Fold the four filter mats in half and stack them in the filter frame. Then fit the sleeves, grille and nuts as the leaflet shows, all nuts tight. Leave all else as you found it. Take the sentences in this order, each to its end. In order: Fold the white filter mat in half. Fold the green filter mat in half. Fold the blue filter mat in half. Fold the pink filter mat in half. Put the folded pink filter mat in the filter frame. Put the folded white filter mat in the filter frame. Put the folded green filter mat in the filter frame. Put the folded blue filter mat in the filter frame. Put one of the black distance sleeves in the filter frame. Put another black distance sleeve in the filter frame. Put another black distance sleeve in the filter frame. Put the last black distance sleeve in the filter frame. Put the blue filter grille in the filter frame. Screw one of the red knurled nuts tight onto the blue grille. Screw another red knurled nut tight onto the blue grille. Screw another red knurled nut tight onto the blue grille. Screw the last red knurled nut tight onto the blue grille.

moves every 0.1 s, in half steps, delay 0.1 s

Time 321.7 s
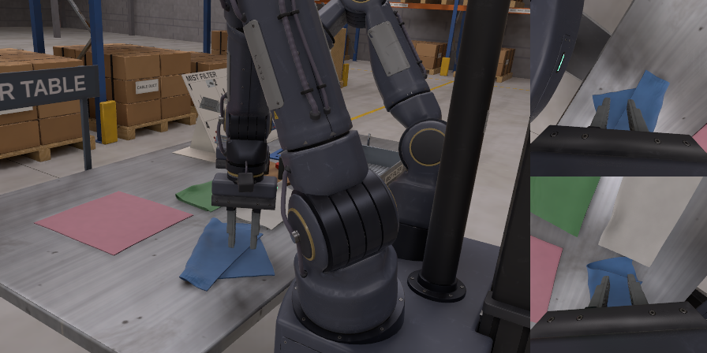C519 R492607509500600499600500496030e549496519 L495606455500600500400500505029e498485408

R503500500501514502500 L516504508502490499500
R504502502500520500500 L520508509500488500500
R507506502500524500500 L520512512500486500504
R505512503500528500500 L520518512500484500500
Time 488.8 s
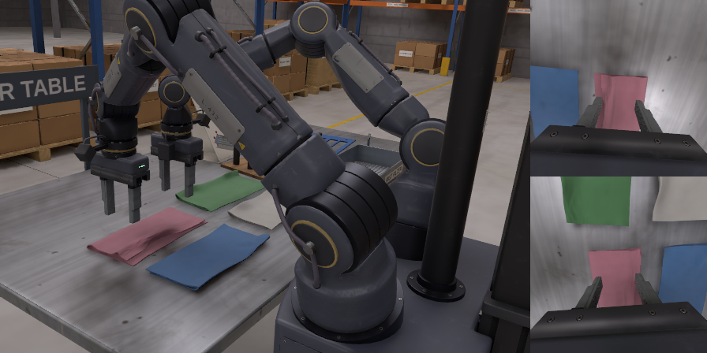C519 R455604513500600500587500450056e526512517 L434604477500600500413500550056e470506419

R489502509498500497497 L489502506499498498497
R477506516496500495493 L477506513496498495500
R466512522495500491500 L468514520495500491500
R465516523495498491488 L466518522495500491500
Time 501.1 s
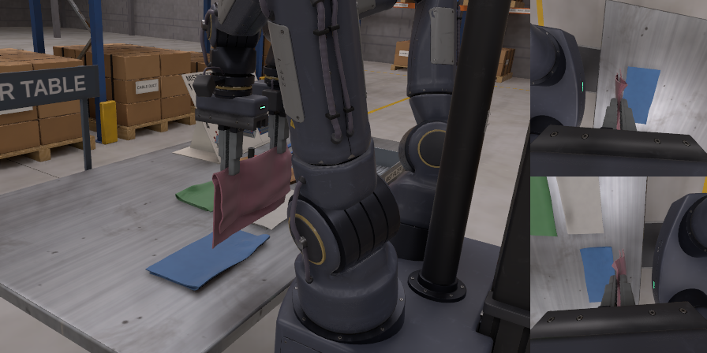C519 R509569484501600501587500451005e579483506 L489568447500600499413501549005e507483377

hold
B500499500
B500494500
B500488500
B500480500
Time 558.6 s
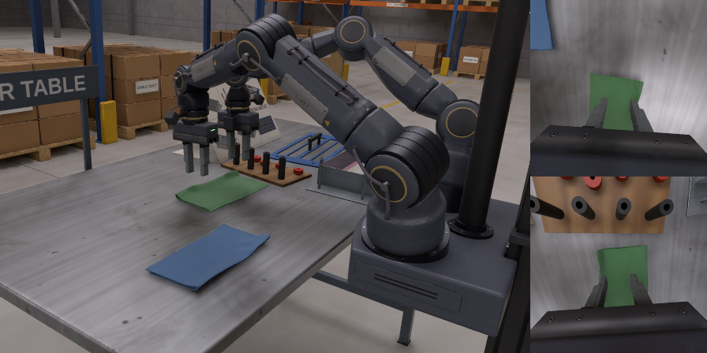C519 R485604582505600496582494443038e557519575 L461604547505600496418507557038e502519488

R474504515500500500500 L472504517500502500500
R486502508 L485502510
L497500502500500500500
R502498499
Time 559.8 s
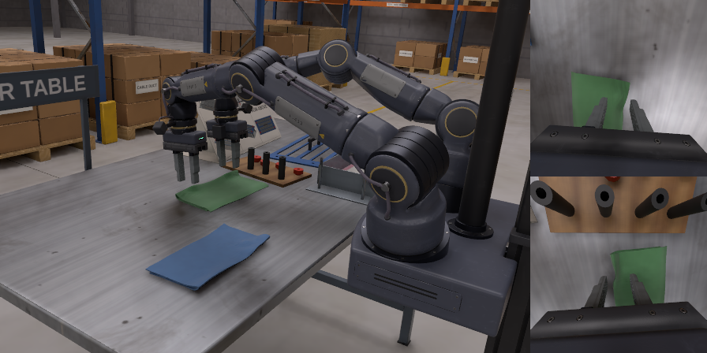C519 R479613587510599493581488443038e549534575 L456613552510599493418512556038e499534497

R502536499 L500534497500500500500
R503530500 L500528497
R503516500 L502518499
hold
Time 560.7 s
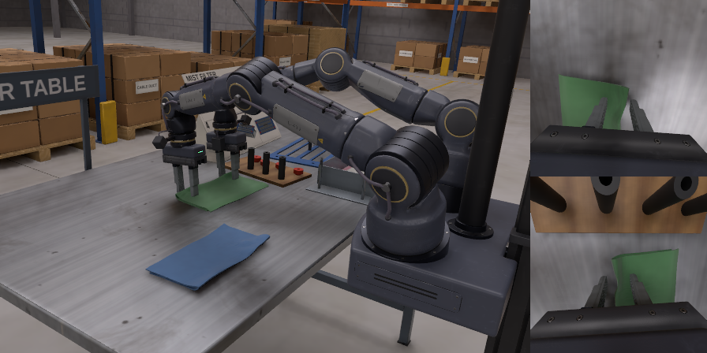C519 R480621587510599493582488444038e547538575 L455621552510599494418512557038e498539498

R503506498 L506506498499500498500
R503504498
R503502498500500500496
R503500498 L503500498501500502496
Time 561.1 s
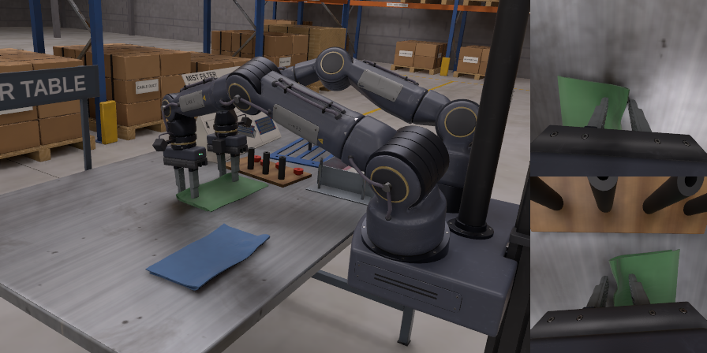C519 R480622587510599493582488444034e547538575 L456622552511599493419512557034e498539498

R505500496500500500497 L505500496501500502493
R505500496501500502500 L505498496502500503495
R505500496504500505497 L505498496504500505495
R506498495507500509500 L505498496505500509500
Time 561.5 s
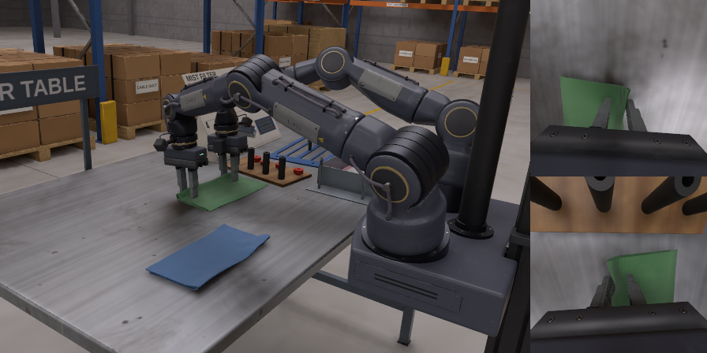C519 R480622587509599493582489444027e548537575 L456622552509599494419511557026e498538497

R505498496510500513495 L505498496508500514497
R505498496511500517500 L505496496511500517500
R506496498512500519497 L505496496514500517497
R506496498512500519500 L505496496514500517500
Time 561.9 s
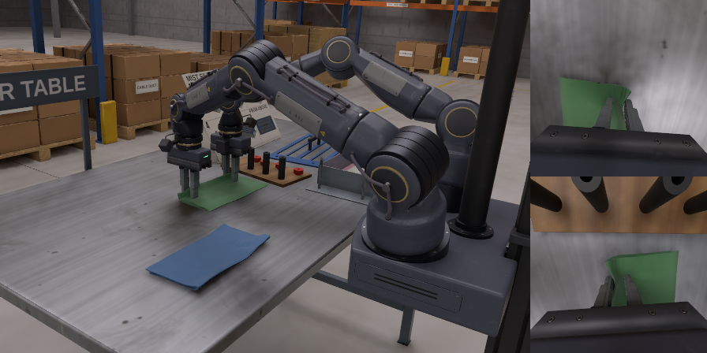C519 R481621586501600500582499443019e551530576 L457621551501600500418501557020e499530494

R505498496511500517497 L505496496512500516497
R505498496508500514500 L506498498508500514500
R505498496506500508497 L506498498505500509496
R505500496 L506500498
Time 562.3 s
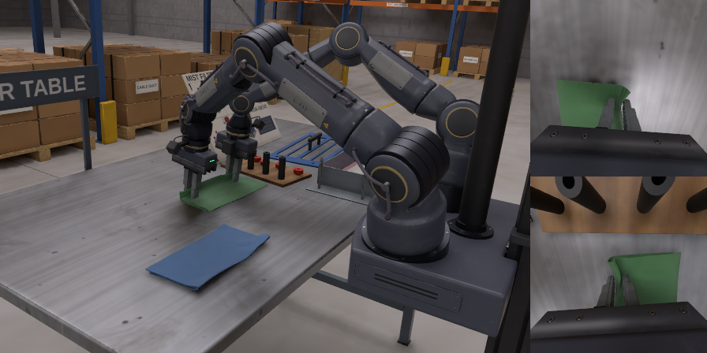C519 R482621586489599507582513444013e555522575 L458621551489599508419487557014e501522490

R505500496499500498497 L503500498499500498497
R506502498495500494500 L503500498497500492500
R504502499493500491497 L503502498494500489497
R505502496493500488500 L505502496491500489500
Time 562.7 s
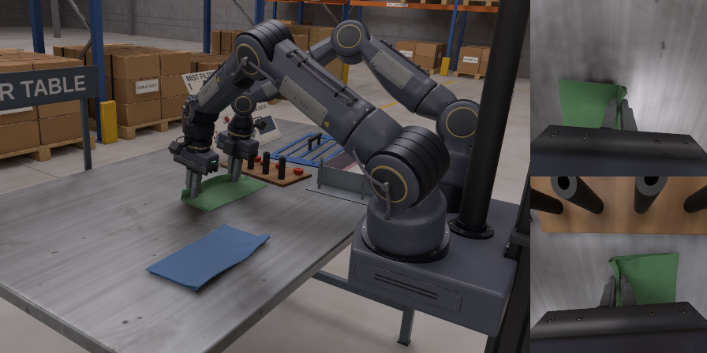C519 R482621585489599507582513444008e555521575 L458621550490599508419487557007e501521490

R505502496493500488500 L505502496491500489500
R505502496491500489500 L506502495491500489500
R506502498493500491500 L505502496494500489500
R505502496495500494490
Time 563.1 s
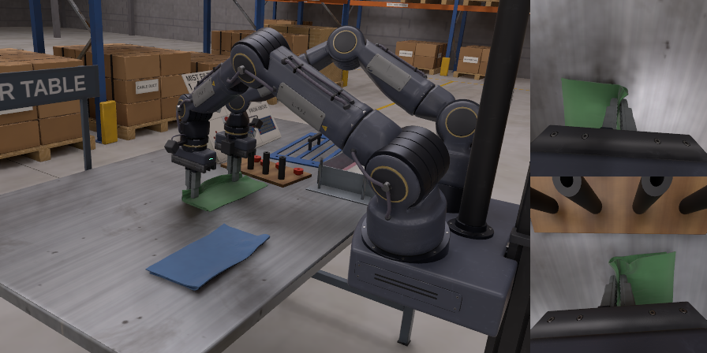C519 R483621585497600502582503443006e554525576 L459621550497600502418497557005e500525491

L503500498
hold
hold
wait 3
R504490499 L503490498
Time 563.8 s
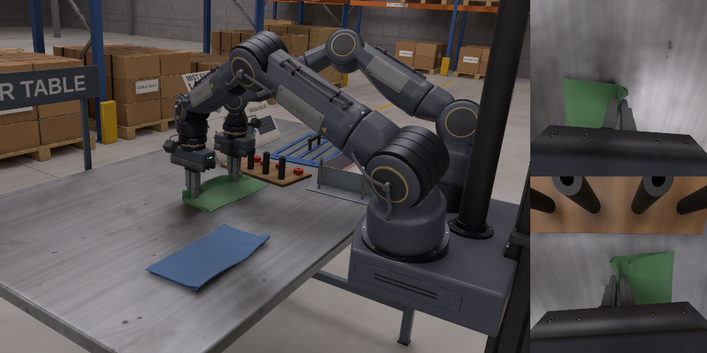C519 R483621585500600500582500443005e553527576 L459621550500600501418499557005e499527492

R506480498 L505480496497498500500
R506472498 L506472495
R508470497 L506468495
R509466495 L508466494
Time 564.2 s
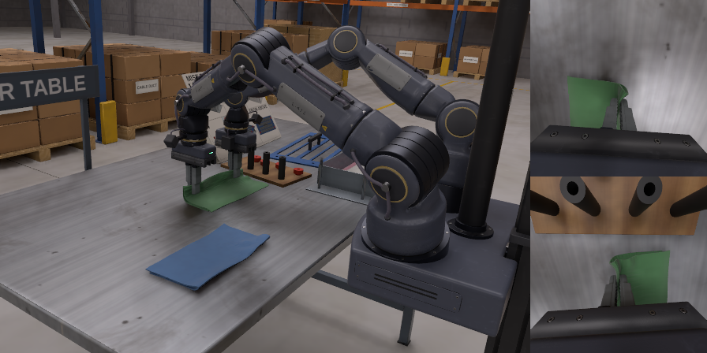C519 R484617585500600500582500443005e554525576 L460617549500600500418500557005e500525491

R511464491 L512466493
R513464490 L514464492
R515462490 L515462490
R519462488 L519460488
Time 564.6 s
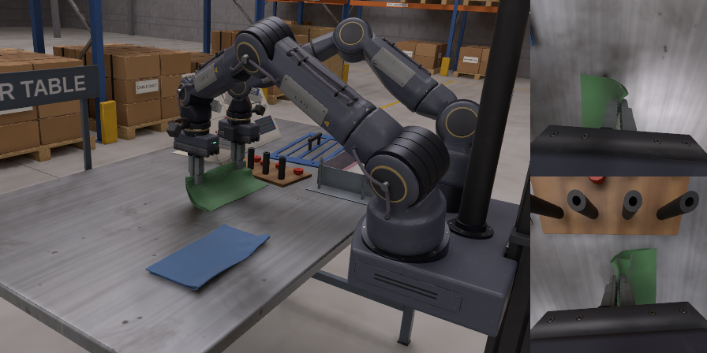C519 R486610583500600500582500443005e557520575 L461610548500600500418500557005e502520489

R522460485 L522460485
R522460485 L523460484
R523458484500500497500 L523460484
R526460482 L526460482
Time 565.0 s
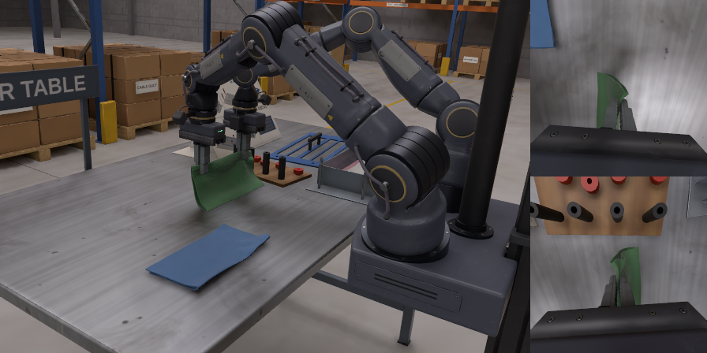C519 R490602580500600500582500443005e561513574 L466602545500600500418500557005e505513485

R528458480 L528458480
R531458478 L532458480
R534460476 L534460478
R536464474 L534464476
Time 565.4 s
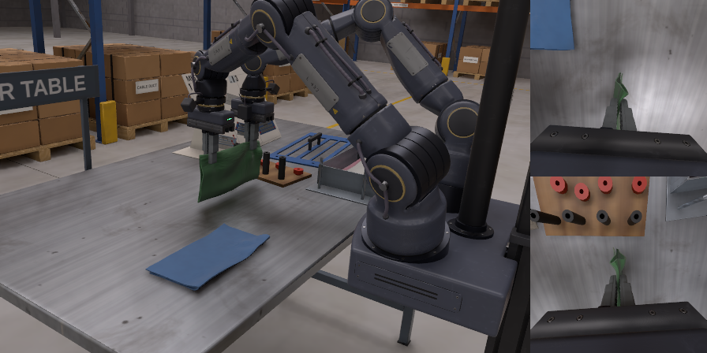C519 R495594576501600500582500443005e567506573 L472594541500600500418500557005e509506480

R539464475 L536466474499500498500
R540466473 L540466473
R542466472 L542466472
R542468469 L543466471
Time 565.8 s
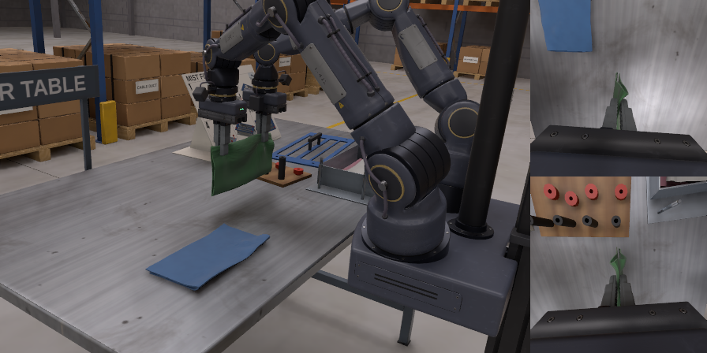C519 R503587571500600500582500443005e575499571 L479587536500600500418500557005e513499474

R542468469 L545468470
R545470470 L545470470
R546472468 L546472468
R546474468 L546474468
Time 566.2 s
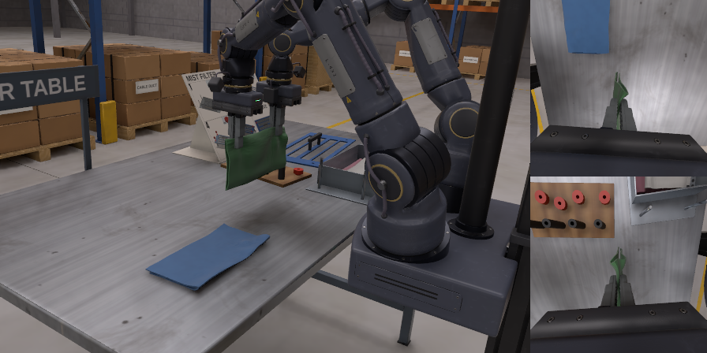C519 R512580565500600500582500443005e583493569 L488580530500600500418500557005e519492466

R546478468 L546478468
R548480467 L546482468
R546484468 L546484468
R545488470 L545486470
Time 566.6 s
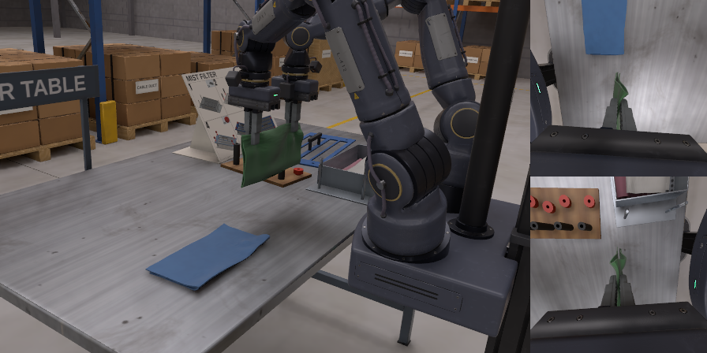C519 R521576558500600500582500443005e592488566 L497576524500600500418500557005e525488458

R543490471 L545490470
R545490470 L545490470
R542490469 L543490471
R542492469 L542492472
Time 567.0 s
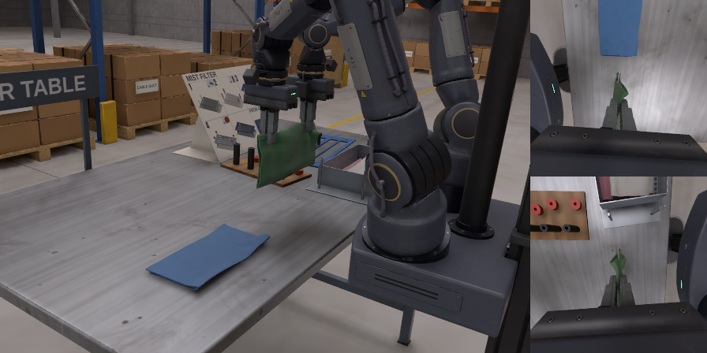C519 R530574552501600500582500443005e600485565 L506574517500600500418500557005e531485451

R540492473 L540494473
R540494473 L540492473
R540494473 L540492473
R537494473 L537494473
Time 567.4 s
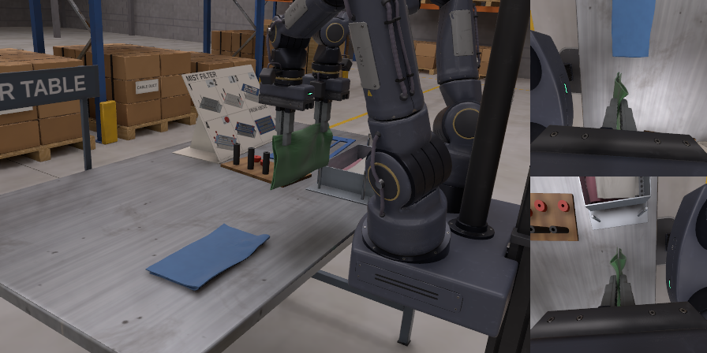C519 R538573547501600500582500443005e607483563 L514573512500600500418500557005e536483444

R536494474 L536496474
R533496477 L533496477
R532498480 L532496480
R531498481 L531498481
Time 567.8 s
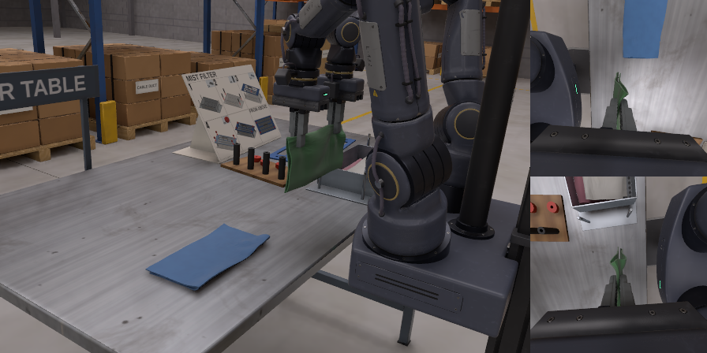C519 R545572542501600500582500443005e613483562 L521572507500600500418500557005e540483438

R528498480 L528498480
R526498482 L526498482
R523498484 L523498484
R515498490 L515500490
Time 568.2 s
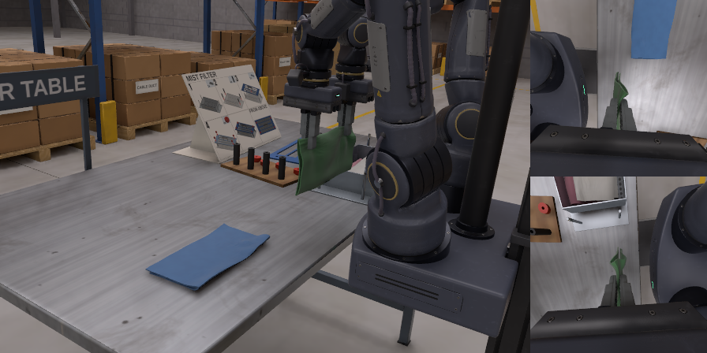C519 R551572538501600500582500443005e618482561 L527572503500600500418501557005e543482434

hold
hold
hold
hold
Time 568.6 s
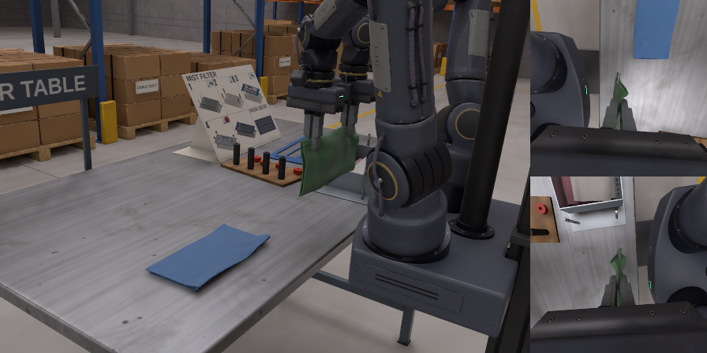C519 R552572537501600500582500443005e619482561 L528572503501600500418501557005e544483433

hold
hold
hold
L502498499
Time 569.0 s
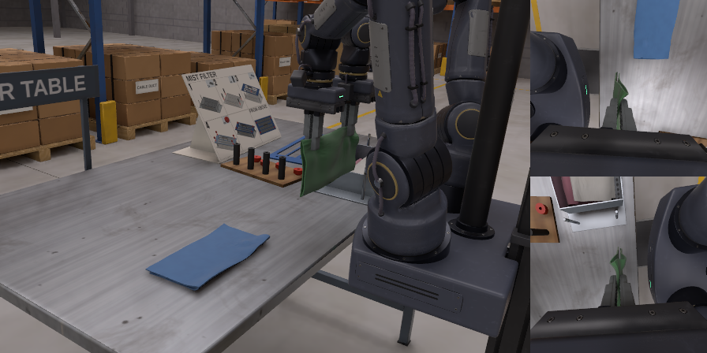C519 R552572537501600500582500443005e619482561 L528572503501600500418501557005e544483433

hold
hold
hold
hold
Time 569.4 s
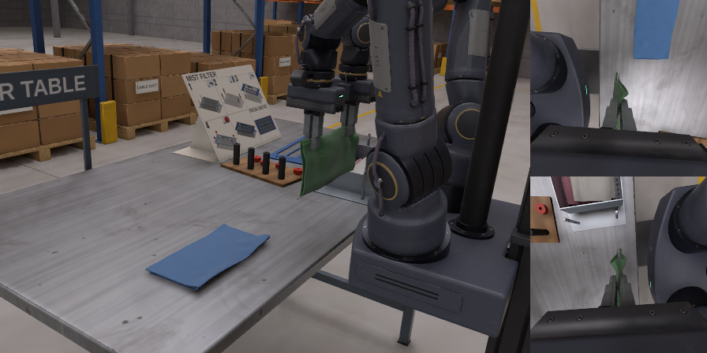C519 R552572537501600500582500443005e619482561 L528572503501600500418501557005e544483433

hold
hold
hold
hold
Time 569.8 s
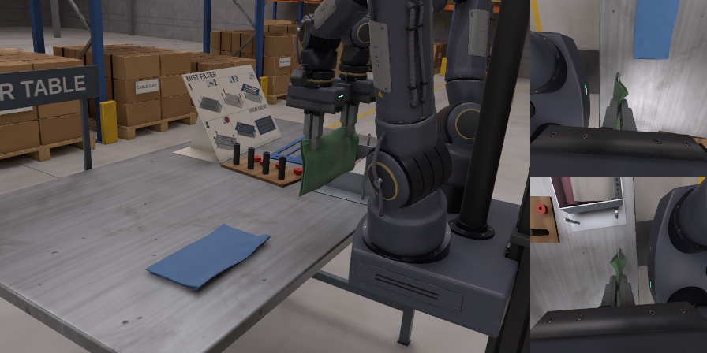C519 R552572537501600500582500443005e619482561 L528572503500600500418501557005e544483433

hold
hold
B500496500
B500488500
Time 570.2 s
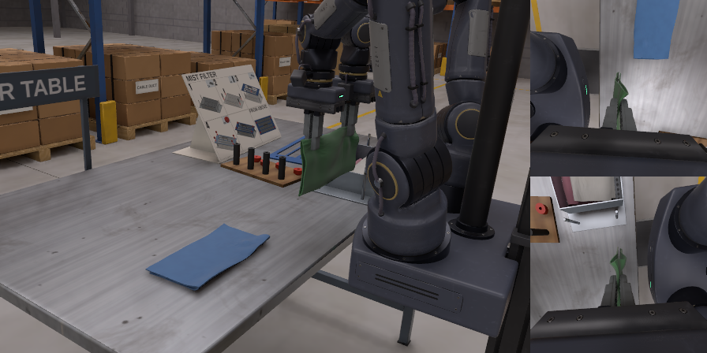C519 R552572537501600500582500443005e619482561 L528572503501600500418501557005e544483433

B500477500
R505500503498500501500 L505498503498500501500 B500467500
B499458500
B499449500
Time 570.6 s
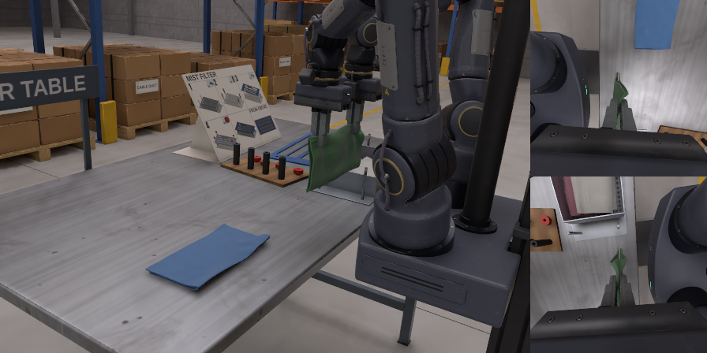C519 R558572546500600500582500443005e624482568 L533572512500600499418501557005e548482440

B499442501
B500437501
B499432500
B499429500
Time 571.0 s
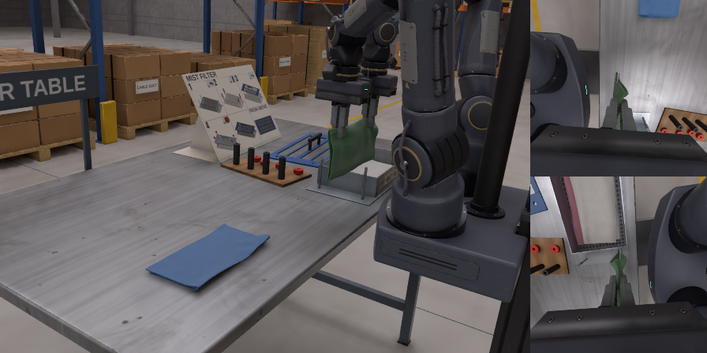C519 R571572566500600500582500443005e637482587 L547572532500600499418500557005e561482459

B499429500
B500431500
B499432500
B499436500
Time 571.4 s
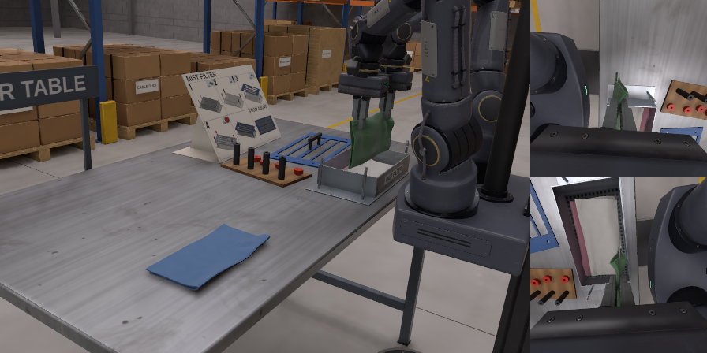C519 R587572591500600500582500443005e653482612 L563572557500600499418500557005e577482484

R500498497 B499441500
B500448500
B500457501
B500466501
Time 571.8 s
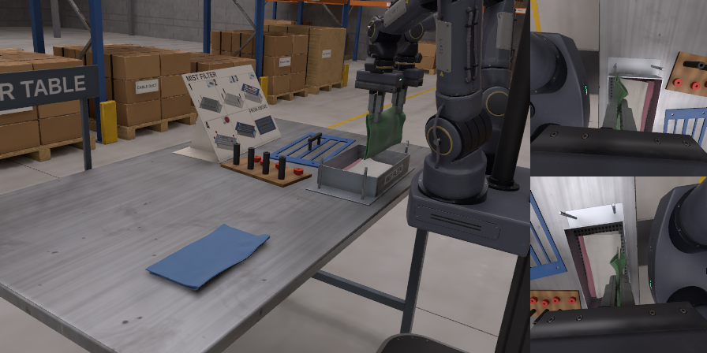C519 R600572612500600500582500443005e666482633 L576572577500600499418500557005e591482505

B499477500
B499487499
hold
L500500497
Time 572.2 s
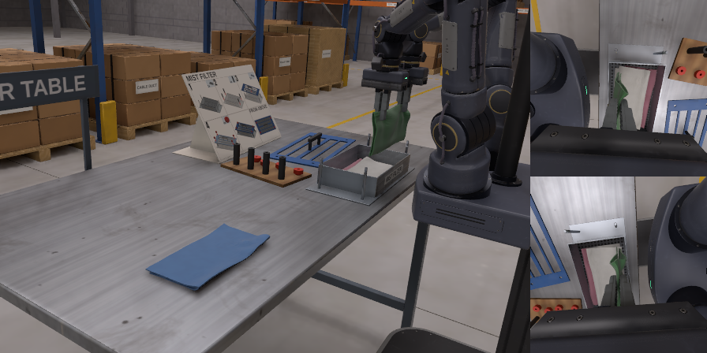C519 R605572619500600500582500443005e672482642 L581571584500600499418500557005e597483514

hold
hold
hold
hold
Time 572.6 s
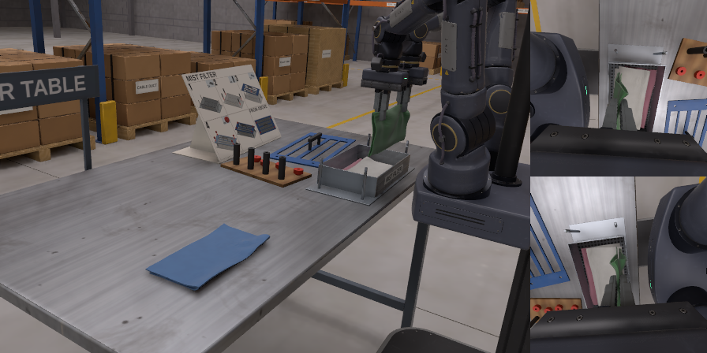C519 R605572618500600500582500443005e672482642 L581572584500600499418501557005e597482514

hold
hold
hold
hold
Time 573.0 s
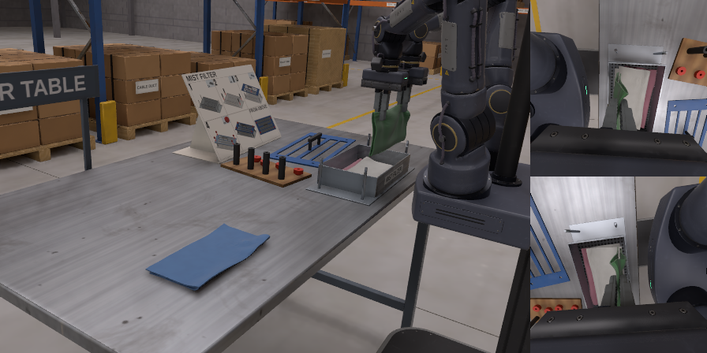C519 R605572618500600500582500443005e672482642 L581572584500600499418501557005e597482514

hold
hold
hold
hold
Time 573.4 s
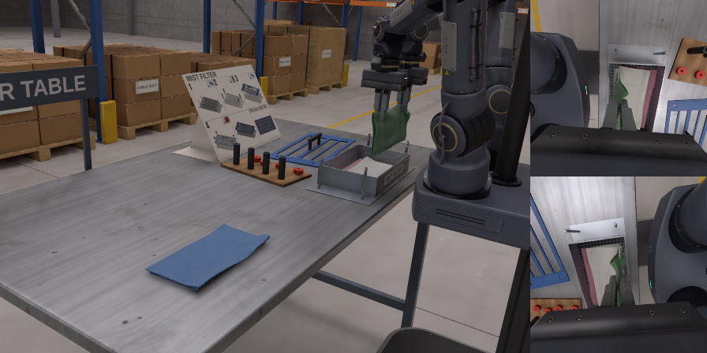C519 R605572618500600500582500443005e672482642 L581572584500600499418501557005e597482514

hold
hold
hold
hold
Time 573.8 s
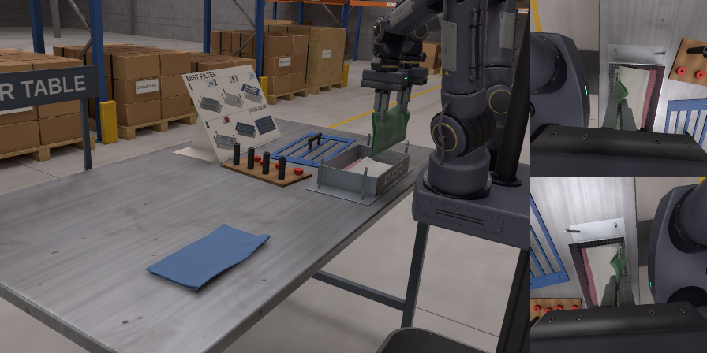C519 R605572618500600500582500443005e672482642 L581572584500600499418501557005e597482514

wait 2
R511504494 L511504494
R519510488500498500500 L520508487500498500500
R524514486500496500500 L526514482500496500500
R526518485500496500500 L528518480
R528524483 L531522481502498499500
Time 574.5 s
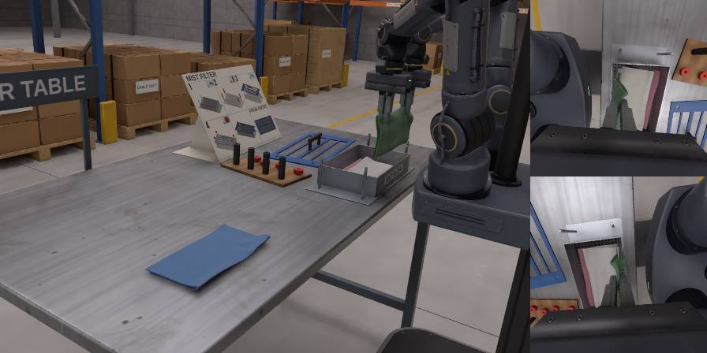C519 R608574617500600500583500444005e674482642 L584573582500600499417500556005e598483512

R528528483500498500500 L529526482502498499500
R525530483 L529530482
R523534484 L526534482500498500500
R520538487 L522538485
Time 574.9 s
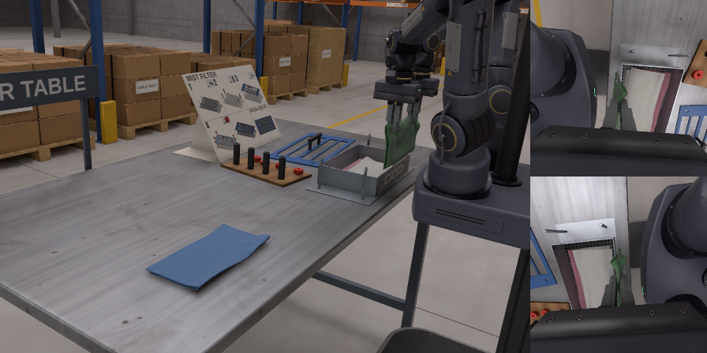C519 R613580613500600500584500445005e675482642 L590579578500600500416500554005e600483510

R517540489 L517540489
R509536495 L511540494
R504534499 L504536499
R500530500 L500532500
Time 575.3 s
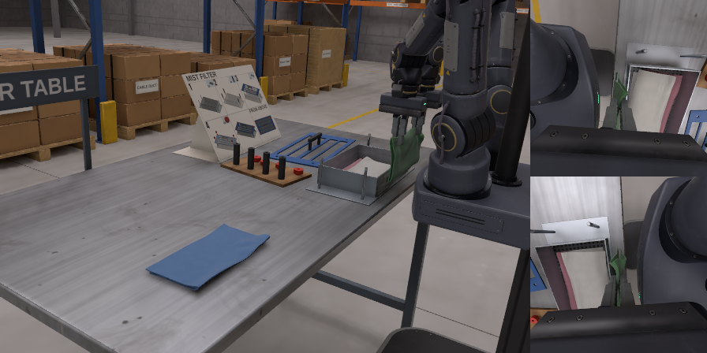C519 R616588611500600500584500446005e671482642 L593587576500600500416500554005e598483513

R500526500500498500500 L500526500
R500514500 L502514499
hold
hold
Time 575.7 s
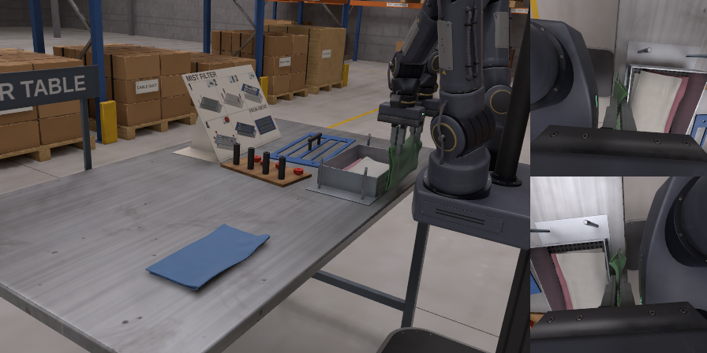C519 R616593612500600500584500446005e666482642 L593593576500600500416500554005e595482517

L502500499
hold
hold
hold
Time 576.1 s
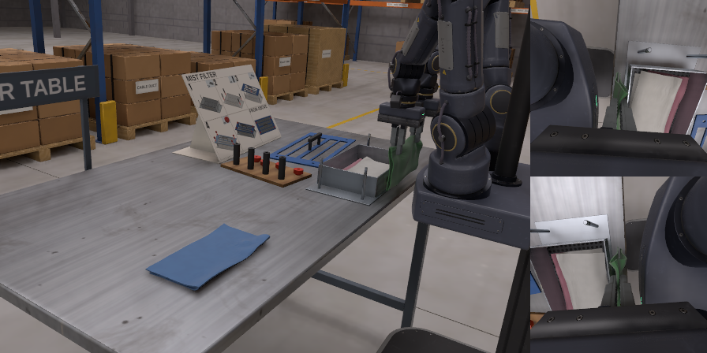C519 R616593612500600500584500446005e666482642 L593593576500600500416500554005e595482517

hold
R498502501499500498500 L498500501499500498500
R495504504498500497500 L494502505498500497500
R492504506496500495500 L489506506496500495500
R491504507496500495500 L489506506
R489506506496500495500 L492506506498500497500
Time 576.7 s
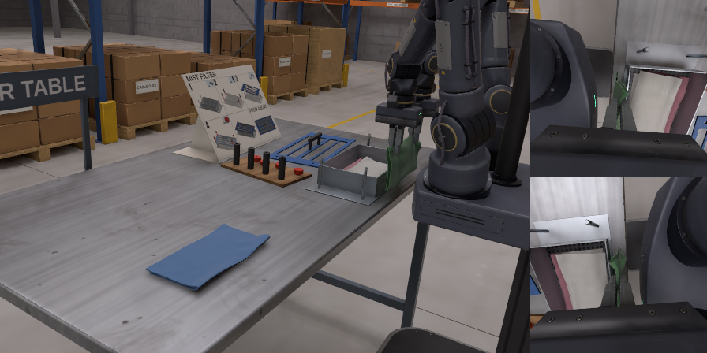C519 R615593612502600499584498446005e664482642 L591594577502600499416502554005e594482520

R489506506496500495500 L491506507496500495500
R488508507496500495500 L488506507495500494500
R489508509495500494500 L488508507495500494500
R489508509497500492500 L486508508496500495500
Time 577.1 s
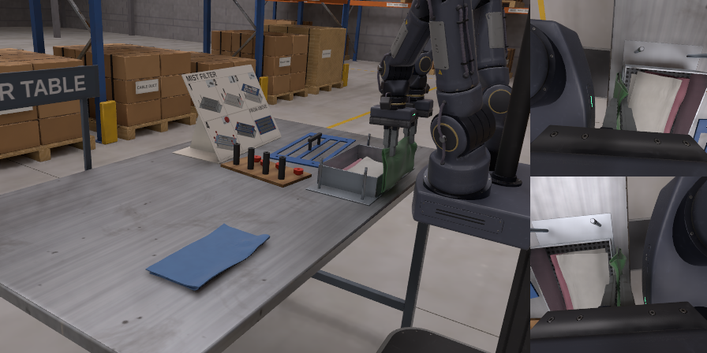C519 R612595614505600496584494446005e660483643 L589595578505600496416507554005e590483524

R486508508498500494500 L486510508496500495500
R486510508496500495500 L486510508498500494500
R485510510495500494500 L486510508497500492500
R486512511495500494500 L486510511495500494500
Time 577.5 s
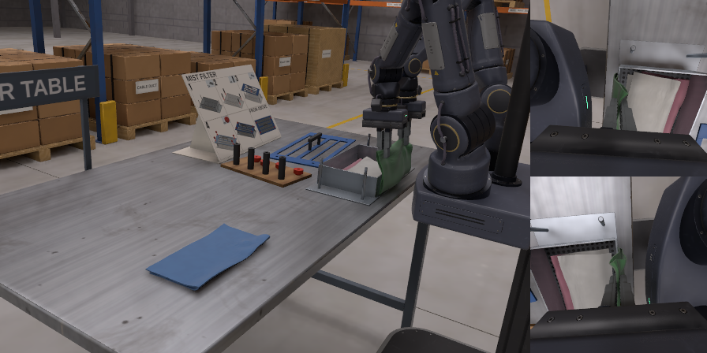C519 R609597616509599494584489446005e654485645 L586597580509599494416511554005e586484528

R485512510495500494500 L484512512495500494500
R485512510497500492500 L483512511495500494500
R483510511497500492500 L485512510497500492500
R483512511495500494500 L483512511497500492500
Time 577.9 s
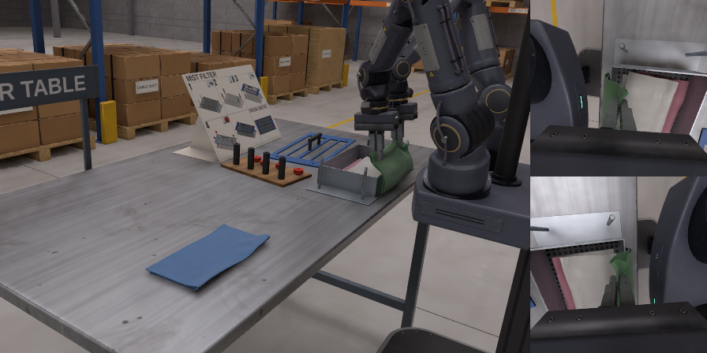C519 R605600618514598490583483447005e648487647 L582600583514599490417517553005e581486534

R483512511495500494500 L483510511496500495500
R483512511495500494500 L483510511495500494500
R483510511497500492500 L483512511495500494500
R483510511497500492500 L481512512497500492500
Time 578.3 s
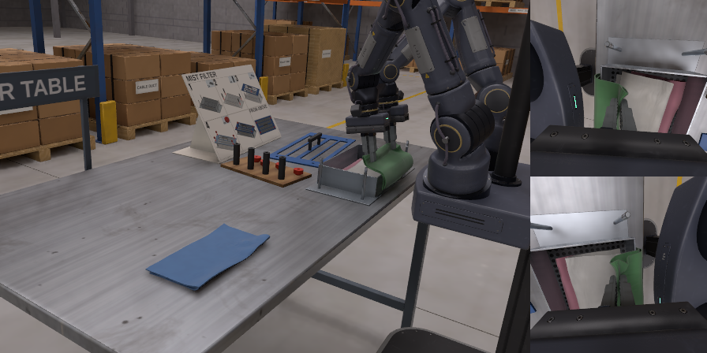C519 R601602621519597487582477447005e642490649 L578602585519597487418523553005e577489539

R483510511496500495500 L483510511496500495500
R484512512496500495500 L483510511496500495500
R483510514496500495500 L481510512496500495500
R481510512496500495500 L481510512498498494500
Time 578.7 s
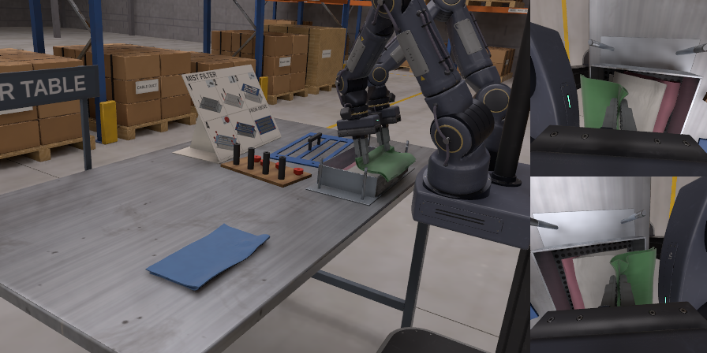C519 R597605623523596485581472448005e637494651 L574605588523596485419528552005e572492543

R481508512496500495500 L481508512498500494500
R483508511499500496500 L485508510498500497500
R485510510499500496500 L486510511498500497500
R486510508498500497500 L485510510498500497500
